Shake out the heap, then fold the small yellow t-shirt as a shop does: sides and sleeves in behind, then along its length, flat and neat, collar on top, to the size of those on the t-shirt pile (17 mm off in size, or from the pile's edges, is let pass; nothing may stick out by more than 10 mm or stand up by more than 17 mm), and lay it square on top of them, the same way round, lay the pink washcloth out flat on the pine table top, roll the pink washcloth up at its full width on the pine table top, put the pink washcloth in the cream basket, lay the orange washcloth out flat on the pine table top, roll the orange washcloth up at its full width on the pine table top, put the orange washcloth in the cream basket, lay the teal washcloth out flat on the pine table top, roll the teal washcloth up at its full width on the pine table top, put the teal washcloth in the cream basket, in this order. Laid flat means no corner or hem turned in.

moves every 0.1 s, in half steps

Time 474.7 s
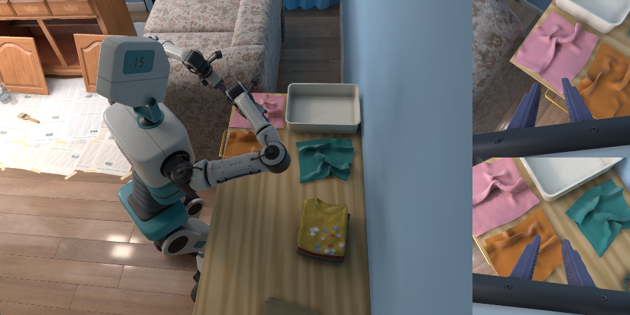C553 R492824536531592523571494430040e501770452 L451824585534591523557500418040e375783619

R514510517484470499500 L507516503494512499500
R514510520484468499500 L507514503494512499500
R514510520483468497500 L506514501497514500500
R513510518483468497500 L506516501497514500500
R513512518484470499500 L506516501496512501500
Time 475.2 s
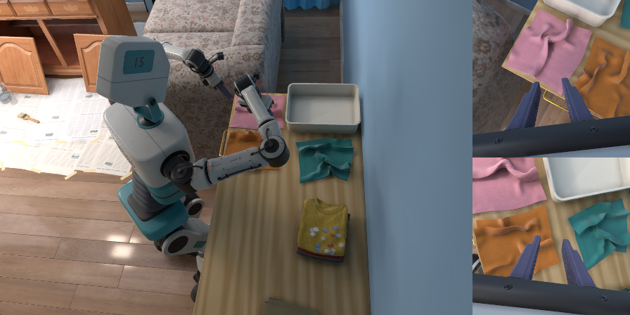C553 R495826541526595517588484455040e500771459 L453829586536592515546496411040e371786620

R514512520484470499500 L506516501496512501500
R512512521483468497500 L506516501494512499500
R511512519483468497500 L503516500494512499500
R511512519484470499500 L504518499496514501500
R511512519484470499500 L504518499496514501500
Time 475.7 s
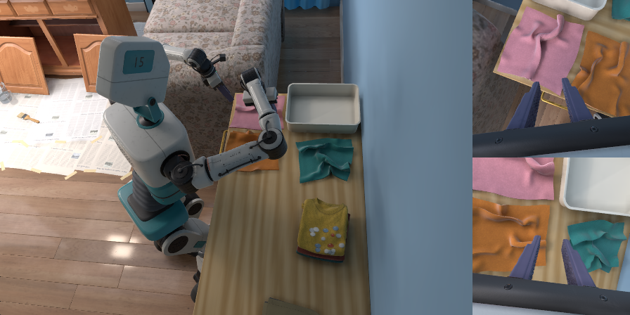C553 R499830546523597508597478486040e499772467 L454833586537593506535492407040e368790621

R510514520483468497500 L504518499496512501500
R508514521483468497500 L502518499497512500500
R507514520483470497500 L503518498496514498500
R507514520484470499500 L503518498494514499500
R507514520484468499500 L504516499496512501500
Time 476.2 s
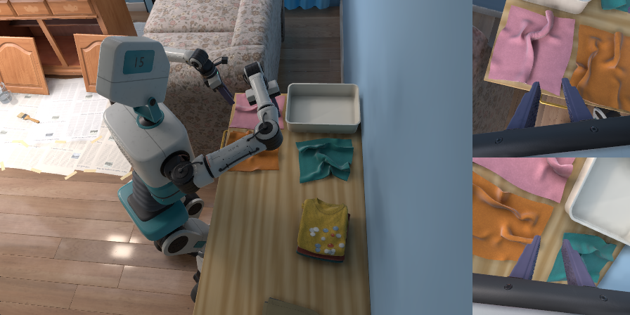C553 R501834552523597499596478519040e496772478 L455838586538593498523488403040e365793621

R506514523487466499500 L503518498498512501500
R503514525490466500500 L503520498502512499500
R503514525493466500500 L502518499504510499500
R504516527493466500500 L502518499503510500500
R504516527491466501500 L503518498503510500500
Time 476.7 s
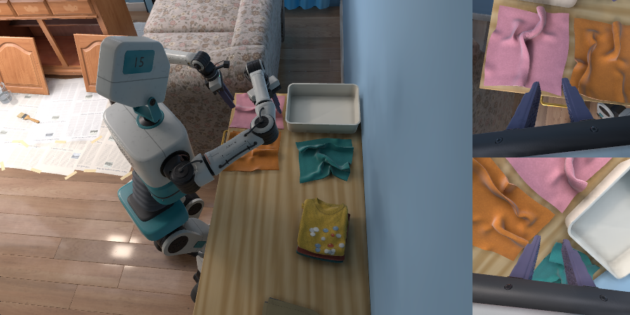C553 R502838558523597497584481550040e493774486 L456843585537593495512490401040e365796621

R504516527491466501500 L504518499504510499500
R504516529494466502500 L502518499504510499500
R504516529494466502500 L500518497504510499500
R503518528494466502500 L503520498503510498500
R503518528493464500500 L503520498503510498500
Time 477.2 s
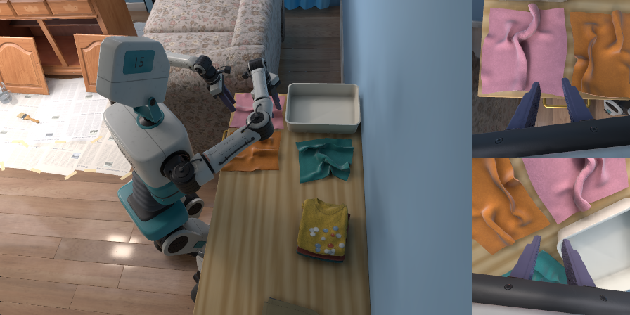C553 R503842566522598497564488576040e489777493 L457848585537593495503493400040e365798621

R504520527493464500500 L502520499504510499500
R503522525494466502500 L502522499504510499500
R503526522492466503500 L503524498504510499500
R503528522491466501500 L503524498504510499500
R503530522493466500500 L503526498504510499500
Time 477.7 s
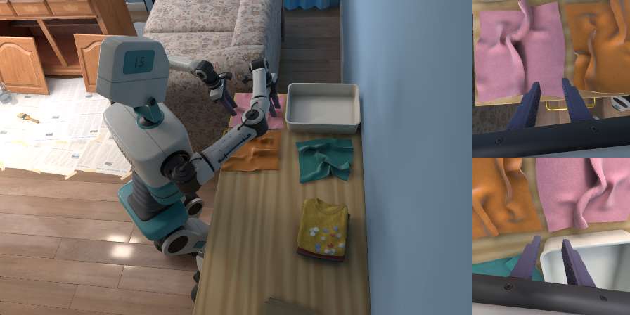C553 R504849573521598497535496593040e484781500 L457855584537593495493498400040e365800620

R502532520494466502500 L503528498503510500500
R503536518496472501500 L503532498503508500500
R503544515496480501500 L502534499502506499500
R505554511497490500500 L503536498
R504560509 L502536499
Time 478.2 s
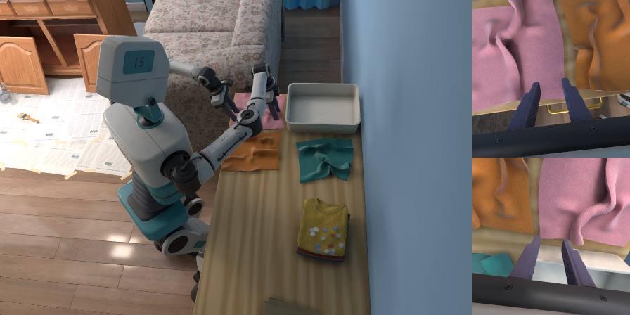C553 R505861577520598496514501599040e479788506 L458864584537593494486499401040e365804620

R503554505 L503530498
R502538503 L502524499e502502499
R502520503 L500512500
R501506502
hold
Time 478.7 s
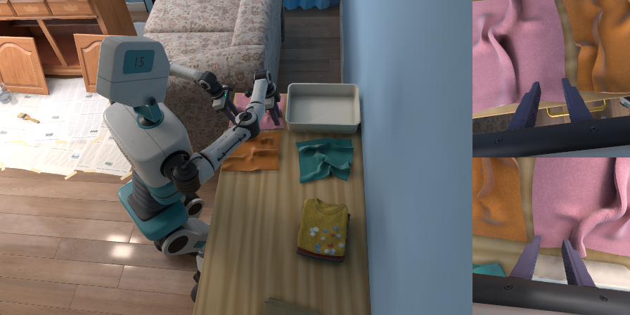C553 R506869578521598497514500599040e477793507 L458869583537593494486500401040e365806619

hold
hold
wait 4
R499506498 L499506498
R497512500 L499510498
R497514500500498500500 L500514500
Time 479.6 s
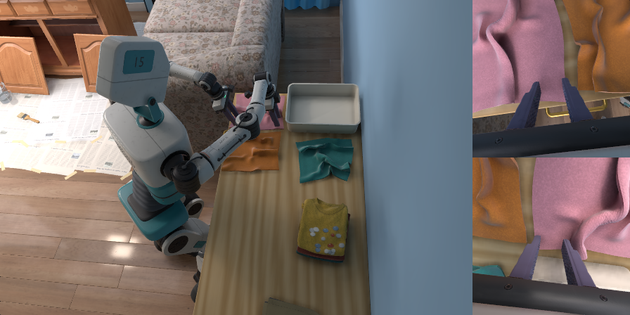C553 R505871578521598497514500599040e477794507 L458870583537593494486499401040e365806619

R497512500 L501514502503498500500
R499512498 L500514500
R499512498 L499512498500500500500
hold
R500502500
L500502500
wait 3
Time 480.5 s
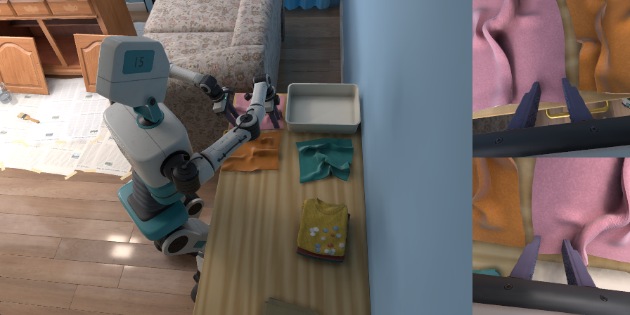C553 R505874578521598497513500599040e477795507 L458873583537593495487500401040e365807619

R500502500
R500504500 L501504502
L503506500
R502506499
hold
hold
R502506499
L500506500
R502508499
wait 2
R502506499500500500491 L502508499500500500491
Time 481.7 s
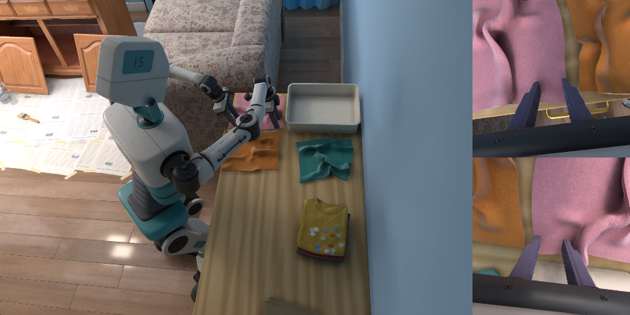C553 R505874578521598497513500599040e477795507 L458873583537593496487501401040e366808619

hold
R503508500
L500506500
hold
L500508500498500501491
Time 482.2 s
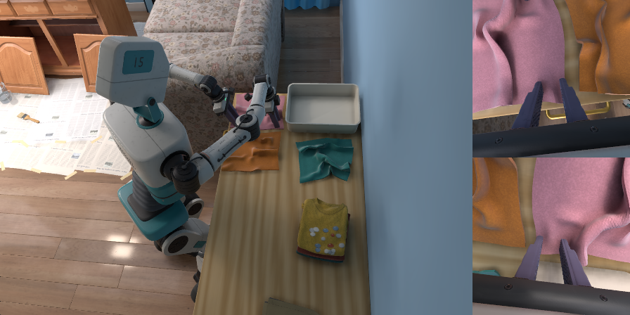C553 R505874578521598497513500599031e477795507 L459873583538593496487501401024e366808619

R500506500500500500491
L501508502500500503491
R500508500500500500491
L500508500500500500494
R502506499498500501494
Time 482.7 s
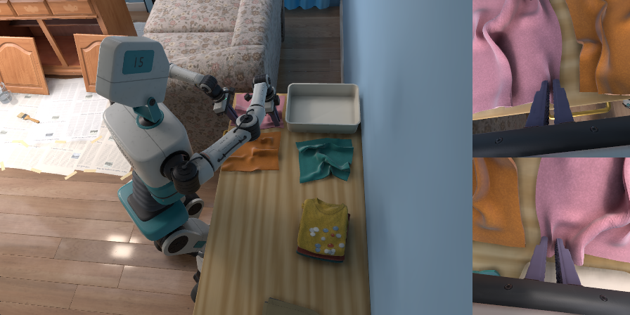C553 R505874578521598498513500599008e477795507 L459873583538593496487501401008e366808619

L500508500500500500497
R500508500500500500497
L500508500500500503497
R500508500500500500497
hold
hold
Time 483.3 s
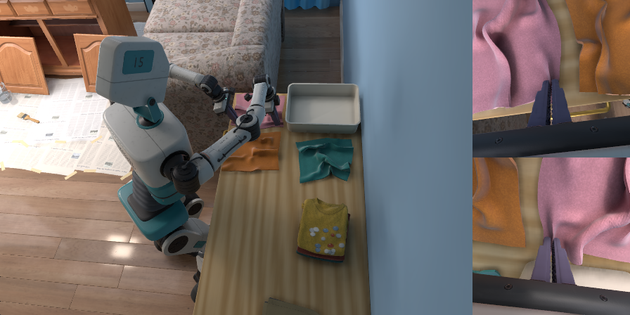C553 R505874577521598497513500599004e477795507 L459873583537593496487501401004e366808619

R501510502
L498508501
hold
R500508500
hold
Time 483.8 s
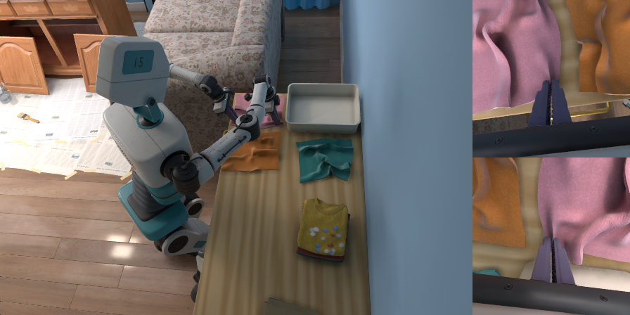C553 R505874578521598497513500599004e477795507 L459873583537593496487501401004e366808619

hold
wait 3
R501498502503500500500 L500498503503500500500
R501484504506500501500 L498484504504500499500
R502466506507500500500 L499466506507498500500
R500452507509500499500 L500452507510500500500
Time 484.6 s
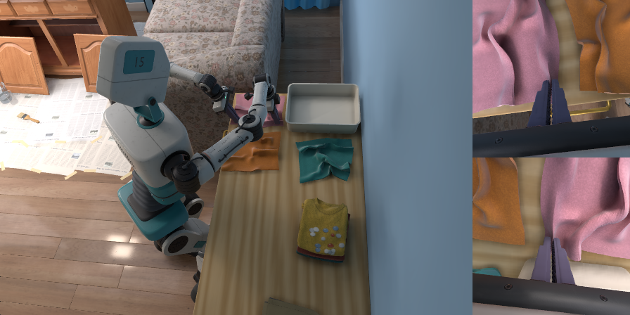C553 R505870578521598501513496599004e480793504 L458869584538593499487504401004e366806619

R501444509513500498500 L500442510513500498500
R503438510516500498500 L500438510515500497500
R501436512517502500500 L500436514516500498500
R501436512517502500500 L500436514517502500500
R501436512518504497500 L499436516519504499500
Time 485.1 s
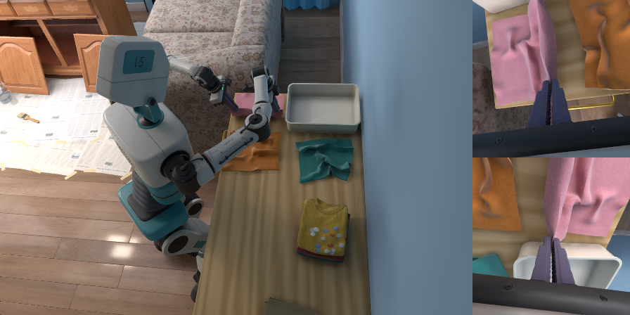C553 R506853581523596515513482597004e487784496 L458853587539591511486518403004e369798620

R500436510518504497500 L500436517520504498500
R499436506518504497500 L500436517519504496500
R500436503519506499500 L500436514518506497500
R497436500519508499500 L500436510518506497500
R497438495518508497500 L500436507518508497500
